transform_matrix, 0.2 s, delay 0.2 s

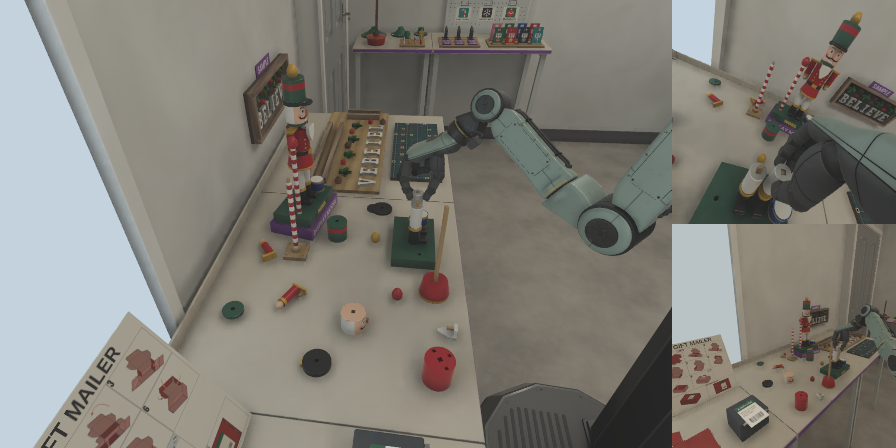R 509 -253 158, 5 15 -99, 98 -21 2, 20, tips 18 36 149, 30 74 150, 9 75 149, -14 51 68. Base. Camera 515 651 739, 18 -77 -61, -98 -20 -3
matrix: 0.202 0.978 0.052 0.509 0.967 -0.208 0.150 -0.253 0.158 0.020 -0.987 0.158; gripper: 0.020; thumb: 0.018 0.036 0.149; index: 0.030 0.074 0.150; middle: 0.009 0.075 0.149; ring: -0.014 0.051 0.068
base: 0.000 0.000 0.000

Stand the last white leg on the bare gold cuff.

matrix: 0.203 0.978 0.055 0.510 0.967 -0.209 0.148 -0.253 0.156 0.023 -0.988 0.140; gripper: 0.004; thumb: 0.020 0.053 0.144; index: 0.028 0.062 0.147; middle: 0.009 0.070 0.147
